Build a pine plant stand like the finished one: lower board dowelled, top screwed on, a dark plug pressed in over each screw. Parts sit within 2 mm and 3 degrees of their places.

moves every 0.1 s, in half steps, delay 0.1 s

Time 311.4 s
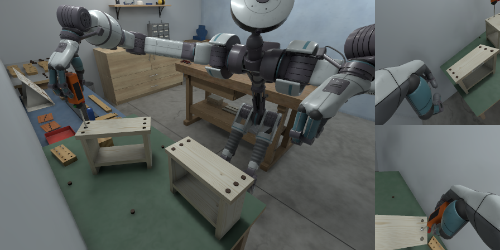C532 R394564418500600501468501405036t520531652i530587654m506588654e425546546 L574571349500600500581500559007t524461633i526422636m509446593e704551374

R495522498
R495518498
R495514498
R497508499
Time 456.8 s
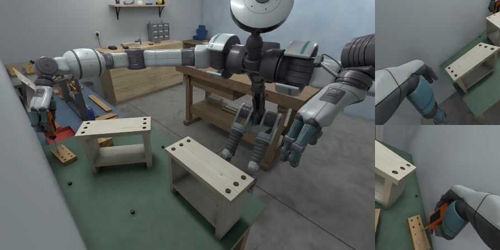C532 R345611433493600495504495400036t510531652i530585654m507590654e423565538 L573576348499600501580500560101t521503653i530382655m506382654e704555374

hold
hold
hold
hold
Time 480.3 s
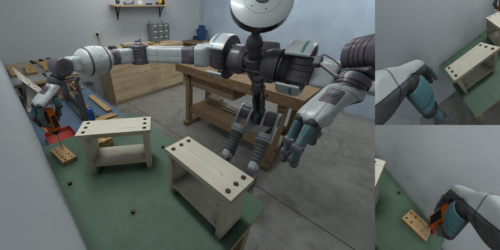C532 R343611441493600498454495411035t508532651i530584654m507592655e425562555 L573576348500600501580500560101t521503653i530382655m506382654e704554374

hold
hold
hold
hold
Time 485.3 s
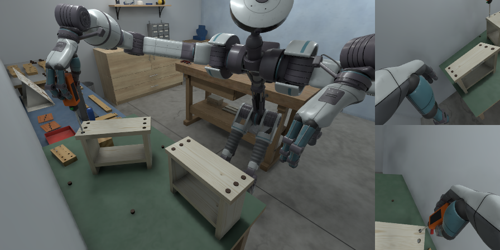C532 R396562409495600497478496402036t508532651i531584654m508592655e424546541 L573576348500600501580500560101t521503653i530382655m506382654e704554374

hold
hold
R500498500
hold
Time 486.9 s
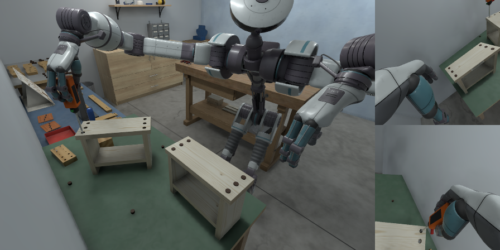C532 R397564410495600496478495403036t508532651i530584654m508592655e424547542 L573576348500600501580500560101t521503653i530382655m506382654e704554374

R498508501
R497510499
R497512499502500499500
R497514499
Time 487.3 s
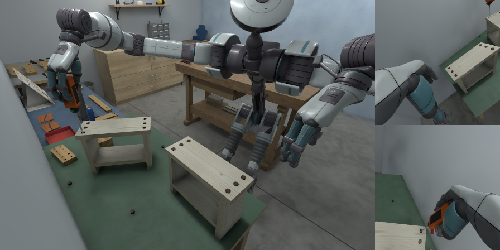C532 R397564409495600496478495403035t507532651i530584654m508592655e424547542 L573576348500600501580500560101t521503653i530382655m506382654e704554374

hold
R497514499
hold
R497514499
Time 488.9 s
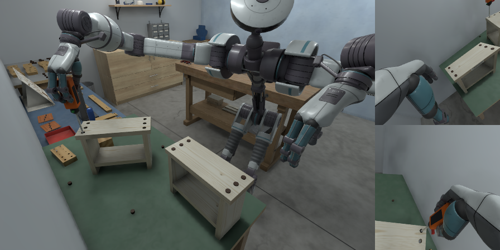C532 R397565409495600496479495402035t505533650i530583653m508592655e424547542 L573576349500600501580500560101t521503653i530382655m506382654e704554374

hold
Re498496505
hold
R496516500
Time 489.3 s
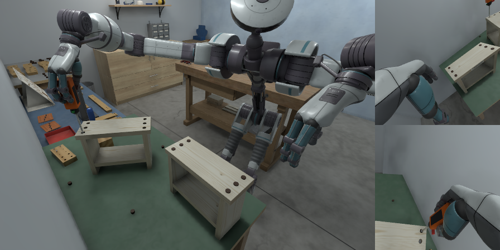C532 R397565409495600496479495402035t505533650i530583653m508593655e424546542 L573576348500600501580500560101t521503653i530382655m506382654e704554374

hold
hold
hold
hold
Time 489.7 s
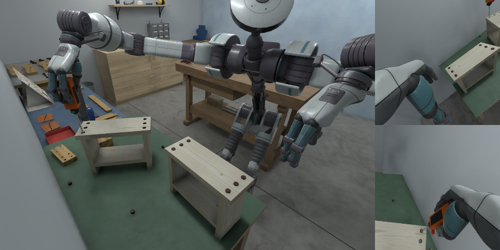C532 R397566409495600496479495402035t505533650i530583653m508593655e424546542 L573576348500600501580500560101t521503653i530382655m506382654e704554374

hold
hold
hold
Rt509519496m499488497
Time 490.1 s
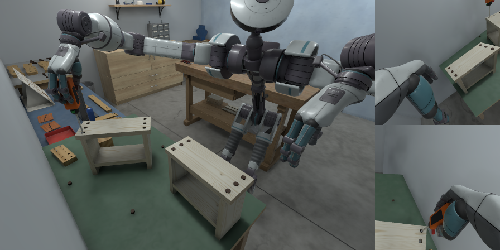C532 R397566409495600496479495402035t505533650i530583653m508593655e424546542 L573576348500600501580500560101t521503653i530382655m506382654e704554374

hold
hold
hold
R497514499
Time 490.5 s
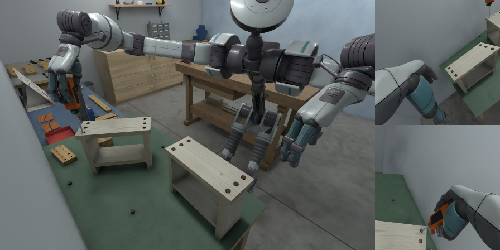C532 R397566409495600496479495402035t505532650i530583653m508592655e424546542 L573576348500600501580500560101t521503653i530382655m506382654e704554374

R497516499
R496518500
R496518500
hold
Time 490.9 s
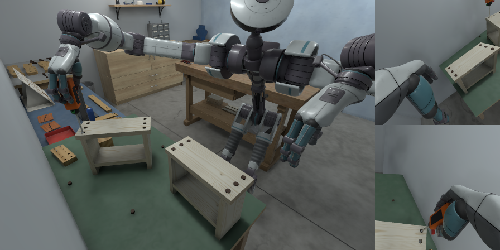C532 R397566410495600496479495402035t505532650i530583653m508592654e424547542 L573576349500600501580500560101t521503653i530382655m506382654e704554374

hold
R497520499
hold
R496520500t510520497
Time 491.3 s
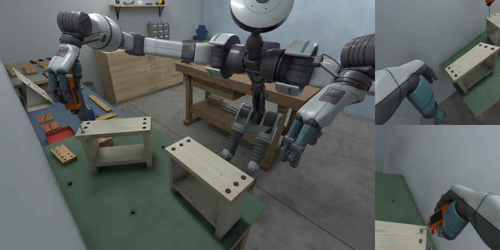C532 R397566409495600496479495402035t505532650i530583653m508592654e424547543 L573576348500600501580500560101t521503653i530382655m506382654e704554374

hold
hold
hold
R496520498
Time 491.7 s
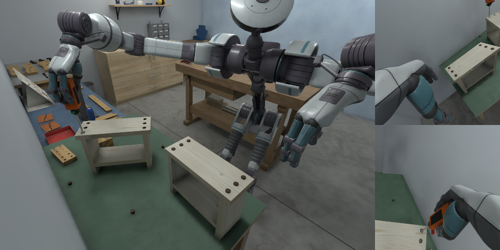C532 R397566410495600496479495402035t505532651i530583653m508592654e424547543 L573576349500600501580500560101t521503653i530382655m506382654e704554374

R497522499
hold
hold
R495522498
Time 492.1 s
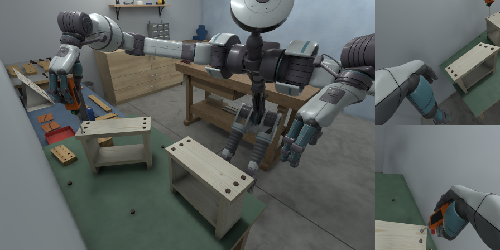C532 R397566410495600496479495402035t505532651i530583653m508592654e424547543 L573576349500600501580500560101t521503653i530382655m506382654e704554374

hold
R495522498
hold
hold
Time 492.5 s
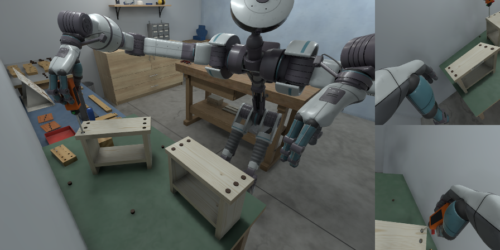C532 R397567410495600496479495402035t505532651i530583653m508592654e424547543 L573576349500600501580500560101t521503653i530382655m506382654e704554374

R496524500
hold
Rt517521497m498488498
R495524498
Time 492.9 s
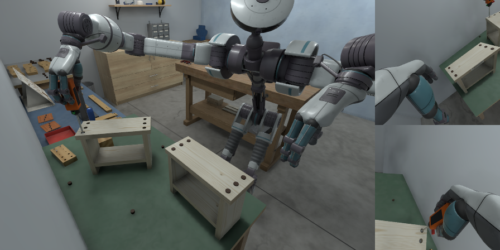C532 R397567410495600496479495402035t505532651i530583653m508592654e424547543 L573576349500600501580500560101t521503653i530382655m506382654e704554374

hold
hold
hold
R495526498
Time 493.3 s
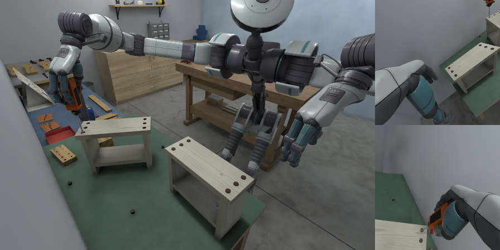C532 R397567410495600496479495402036t510531652i531584654m507591655e424547543 L573576349500600501580500560101t521503653i530382655m506382654e704554374

hold
hold
R495526498
hold
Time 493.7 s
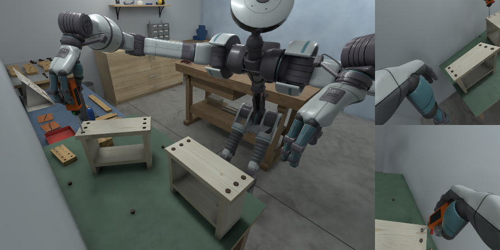C532 R397567410495600496479495402036t510531652i531584654m507591655e424547543 L573576349500600501580500560101t521503653i530382655m506382654e704554374

R495526498
hold
R495526498
hold
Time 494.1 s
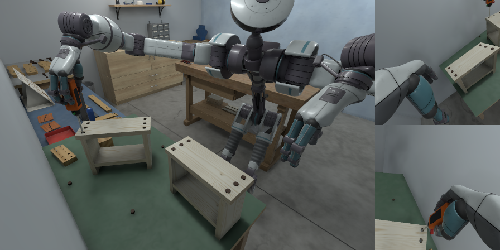C532 R397567410495600496479495402036t510531652i531584654m507591655e424547543 L573576349500600501580500560101t521503653i530382655m506382654e704554374

R495528498
hold
hold
hold
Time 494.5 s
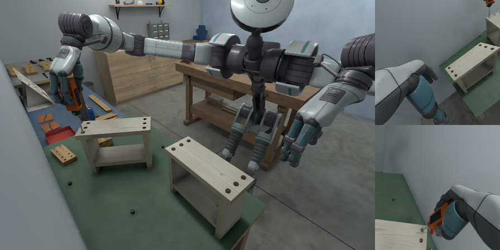C532 R397567410494600496479495402036t510531652i531584654m507591655e424547543 L573576349500600501580500560101t521503653i530382655m506382654e704554374

R494528497
hold
R495528498
R495530498
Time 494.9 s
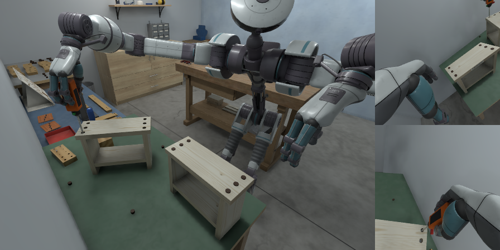C532 R397568410494600496479495402036t510531652i531584654m507591655e424547543 L573576349500600501580500560101t521503653i530382655m506382654e704554374

R495530498
R495530498
R495532498
hold
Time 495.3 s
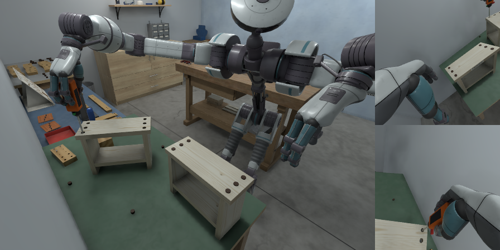C532 R397568410494600496480495402036t510531652i531584654m507591655e424548543 L573576349500600501580500560101t521503653i530382655m506382654e704554374

R494534497
R492534498
R493534499
R493534499
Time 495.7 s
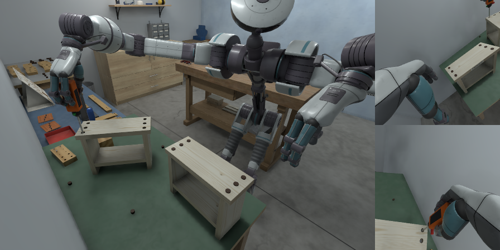C532 R397568410494600496480495402036t510531651i531584654m507591655e424548543 L574576349499600501580500560101t521503653i530382655m506382654e704554374

hold
hold
hold
hold
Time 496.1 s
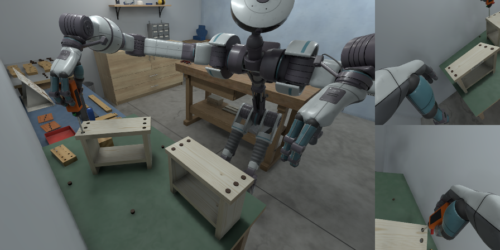C532 R397569410494600496480495402036t509531651i531584654m507591655e424548543 L573576349500600501580500560101t521503653i530382655m506382654e704554374

hold
hold
hold
hold
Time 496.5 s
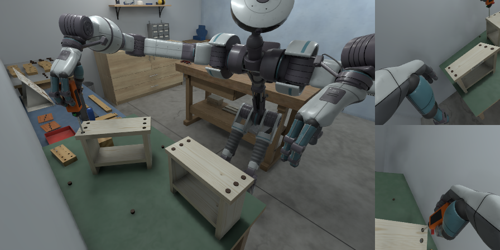C532 R397569410494600496480495402035t507532651i531583653m508592655e424548543 L573576349500600501580500560101t521503653i530382655m506382654e704554374

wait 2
R495528498
R495524498
R494516497
R492506498
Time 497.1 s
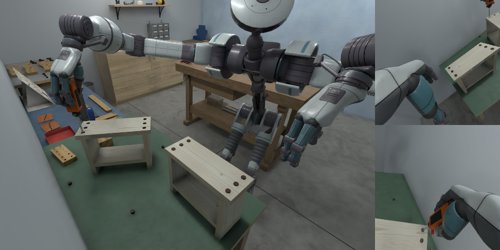C532 R397569410494600496480495402035t508531651i531583653m507592655e424548543 L573576349500600501580500560101t521503653i530382655m506382654e704554374

R495496498
R497484499
R500468500t508522495i499489497m499490497
R500452500t502522494i499487496m500492497
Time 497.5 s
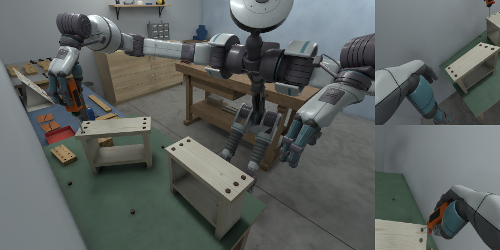C532 R396567410495600497479496402036t518531653i530587654m506589655e424547542 L573576348500600501580499560101t521503653i530382655m506382654e704554374

R497444502e503476494
R488444507498498501500t499522494e502474492
R466458517498494501500
R443480530499492503500
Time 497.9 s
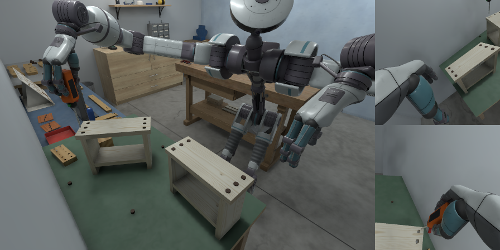C532 R394556410495600496479495402036t515531652i530586654m506590655e424543540 L573576348500600501580500560101t521503653i530382655m506382654e704554374

R420512541499490503500
R409536547498488501500t501521494i500487497e499522519
R406554549498488501500e498522517
R409560547499488503500e499522514
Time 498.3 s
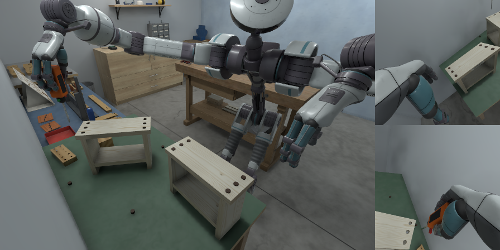C532 R378559419494600495487494401036t513532652i530586654m506591655e424547544 L573576348500600501580500560101t521503653i530382655m506382654e704554374

R413566545499488503500t501521494i500488497m500490497e498528504
R416568543499486503500e497528499
R418572542499486503500e497524495
R420582541499488503500
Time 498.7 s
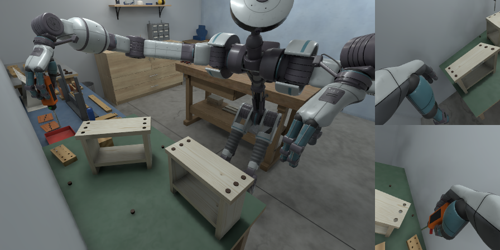C532 R360573428493600493496493400036t510531652i531585654m507591655e424552544 L573576348500600501580500560101t521503653i530382655m506382654e704554374

R424576536498488504500
R432578534499488503500t502521495i499489498
R443580530499490503500
R458576524499492503500e497524483
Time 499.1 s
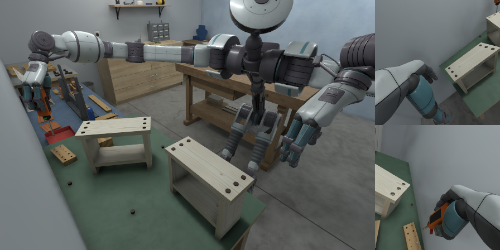C532 R345590436493599492505492400036t510531652i530585654m507591655e423559540 L573576348500600501580500560101t521503653i530382655m506382654e704555374

R476566514499494503500e499522489
R488554507501496502500e501518493
R497548502501498502500e499516498
R498536501
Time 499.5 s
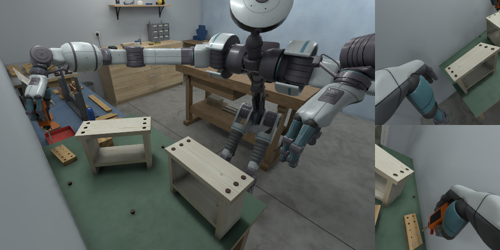C532 R340603438492599492509492401036t509531652i530584654m507591655e423563538 L573576348500600501580499560101t521503653i530382655m506382654e704554374

R501520502
hold
hold
hold
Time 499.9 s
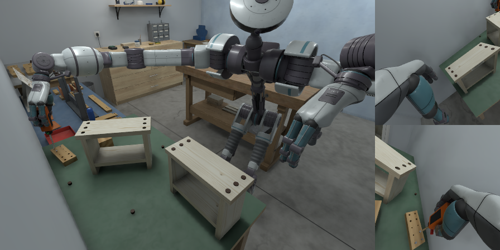C532 R339607439491599492509493401036t509531652i530584654m507591655e423564539 L573576348500600501580500560101t521503653i530382655m506382654e704554374

R502498499
hold
R500498500
hold
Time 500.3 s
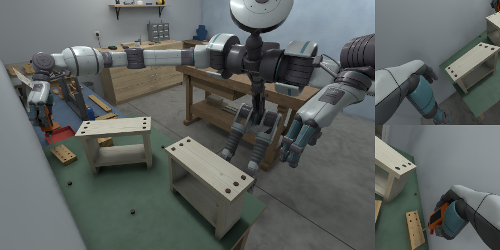C532 R339607439491599492509493401036t509531652i530584654m507591655e423564539 L573576348500600501580500560101t521503653i530382655m506382654e704554374

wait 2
R500500500
R501502502
R501508502
R501510502499500498500
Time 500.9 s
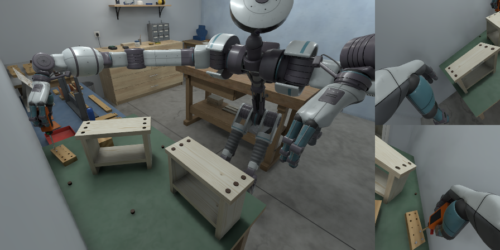C532 R339608439491599492509493401036t509531652i530584654m507591655e423565539 L573576348500600501580500560101t521503653i530382655m506382654e704554374

R500512500
R500510500
R500510500
R501510502
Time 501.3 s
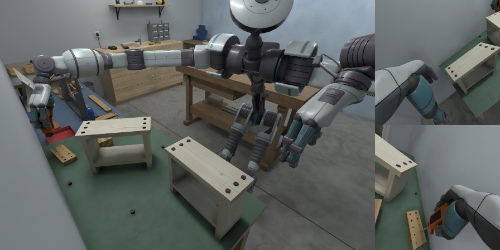C532 R339611439492599491509492401036t509531652i530584654m507591655e423566538 L573576348500600501580500560101t521503653i530382655m506382654e704554374

R501512502
hold
R500510500
hold
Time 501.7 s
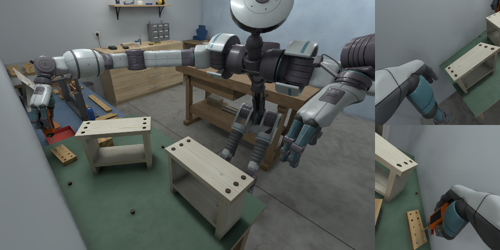C532 R340611439492599491509492401036t508532651i530584654m507591655e423566539 L573576348500600501580500560101t521503653i530382655m506382654e704554374

hold
hold
hold
hold
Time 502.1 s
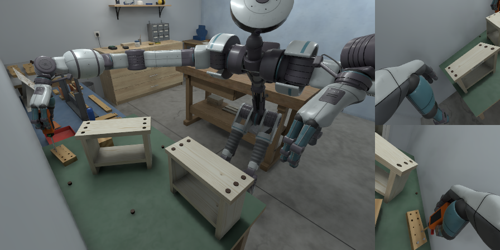C532 R340611439492599491509492401036t508532651i530584654m507591655e423566539 L573576348500600501580500560101t521503653i530382655m506382654e704554374

hold
hold
hold
hold
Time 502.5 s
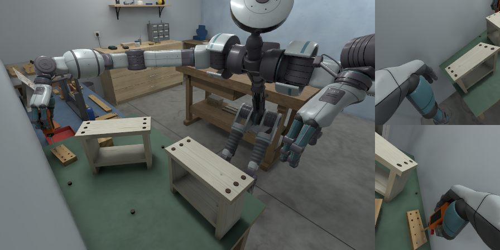C532 R340611439492599491509492401036t508532651i530584654m507591655e423566539 L573576348500600501580500560101t521503653i530382655m506382654e704554374

R497504499
R497498499
R500488500
R501476502t503520495i500490497m501490498
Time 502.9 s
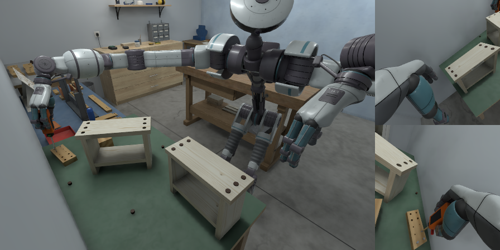C532 R339611439492599492509492401036t508531651i530584654m507591655e423566539 L573576348500600501580499560101t521503653i530382655m506382654e704554374

R501464502
R503458501
R504452500
R507440501502502499500e501474502
